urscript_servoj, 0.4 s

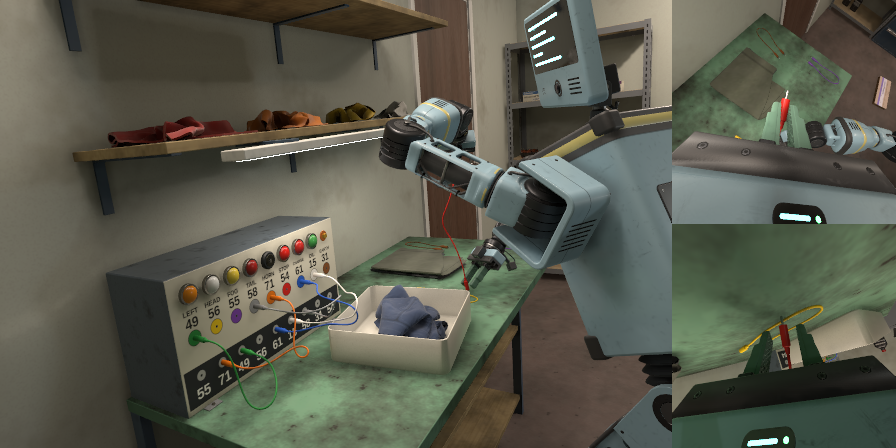R joints 85 24 -80 88 96 -45 145, 498 56 34, -3 77 -64, -99 8 14, 34. L joints 143 28 -93 97 89 -61 41, 580 20 399, 57 -41 -71, -57 -82 0, 11. Torso joints 421. Base. Camera -611 1023 560, 88 -42 -20, -45 -89 -10
servoj([1.4890, 0.4221, -1.3948, 1.5276, 1.6840, -0.7838, 2.5311]) # right
rq_move(175) # right
servoj([2.5045, 0.4823, -1.6280, 1.6897, 1.5530, -1.0620, 0.7103]) # left
rq_move(230) # left
set_torso([0.421])
set_base([0.000, 0.000, 0.0000])

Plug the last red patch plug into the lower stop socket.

servoj([1.4900, 0.4134, -1.3961, 1.5216, 1.6781, -0.7807, 2.5365]) # right
rq_move(255) # left
set_base([0.000, 0.000, 0.0003])
